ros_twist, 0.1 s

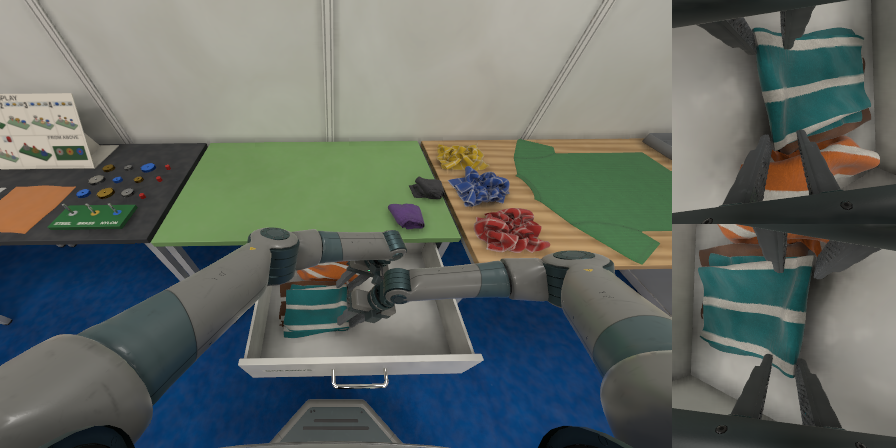R 427 -34 681, -1 47 -88, 2 -88 -47, 32. L 552 -32 682, 0 48 -88, -2 88 48, 35. Base. Head 0 48. Camera 135 -2 1468, 67 0 -75, 0 -100 0

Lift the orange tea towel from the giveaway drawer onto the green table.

right_twist: {linear: {x: -0.001, y: -0.027, z: 0.031}, angular: {x: -0.15, y: 0.00, z: 0.00}}
right_gripper: {position: 0.037}
left_twist: {linear: {x: -0.001, y: -0.026, z: 0.026}, angular: {x: -0.15, y: 0.01, z: 0.01}}
left_gripper: {position: 0.035}
cmd_vel: {linear: {x: 0.000, y: 0.000}, angular: {z: 0.00}}
head: {pan: 0.00, tilt: 0.00}
